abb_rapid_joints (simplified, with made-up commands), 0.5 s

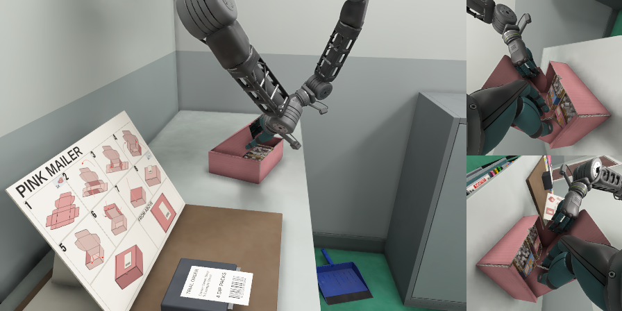R joints -52 15 -1 75 -59 53 -29, 26 -218 927, 70 19 -69, -18 98 9, 0, tips 15 37 124, 21 50 125, 5 51 124, -12 56 120. L joints -32 4 -70 51 -121 -58 73, -32 -39 927, 68 20 -71, -37 93 -9, 23, tips 15 -28 125, 21 -65 126, 4 -66 125, -12 -66 122. Torso joints 741. Base. Camera -695 817 1358, 60 -69 -40, -75 -66 1
T_ROB_R: MoveAbsJ [-52.3,15.1,-1.2,75.0,-59.4,53.3,-29.5], v10, fine, tool0;
T_ROB_R: g_MoveTo 0.0;
T_ROB_R: Set_thumb [15.0,37.2,124.0];
T_ROB_R: Set_index [20.8,49.6,124.6];
T_ROB_R: Set_middle [4.6,51.2,124.3];
T_ROB_R: Set_ring [-11.9,55.6,120.4];
T_ROB_L: MoveAbsJ [-32.2,4.5,-70.5,51.1,-120.7,-58.2,73.3], v10, fine, tool0;
T_ROB_L: g_MoveTo 23.0;
T_ROB_L: Set_thumb [14.9,-27.6,124.5];
T_ROB_L: Set_index [21.2,-65.4,125.7];
T_ROB_L: Set_middle [4.0,-65.8,125.3];
T_ROB_L: Set_ring [-12.4,-66.3,121.6];
Set_torso [740.8];
Set_base [0.0,0.0,0.0];

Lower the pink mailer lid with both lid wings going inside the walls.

T_ROB_R: MoveAbsJ [-52.1,15.5,-1.6,74.9,-59.7,52.9,-28.0], v10, fine, tool0;
T_ROB_R: Set_thumb [18.6,54.9,117.1];
T_ROB_R: Set_index [19.8,38.3,119.4];
T_ROB_R: Set_middle [4.7,49.2,124.0];
T_ROB_R: Set_ring [-11.9,53.6,119.4];
T_ROB_L: MoveAbsJ [-34.7,8.4,-70.1,57.4,-119.8,-54.0,66.3], v60, fine, tool0;
T_ROB_L: g_MoveTo 21.1;
T_ROB_L: Set_thumb [14.8,-28.7,124.8];
T_ROB_L: Set_index [21.6,-66.2,126.4];
T_ROB_L: Set_middle [4.0,-65.8,125.2];
T_ROB_L: Set_ring [-12.5,-66.2,121.8];
Set_base [0.0,0.1,0.0];
